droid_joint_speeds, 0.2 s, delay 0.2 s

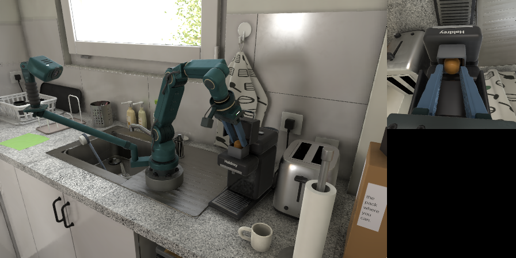R joints -32 16 69 29 93 -85, 199 216 240, -23 43 -87, -88 -48 0, 30. Camera 908 -76 569, -91 19 -36, 21 98 0

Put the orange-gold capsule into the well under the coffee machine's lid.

[0.00, 0.00, 0.00, 0.00, 0.00, 0.00, 0.44]
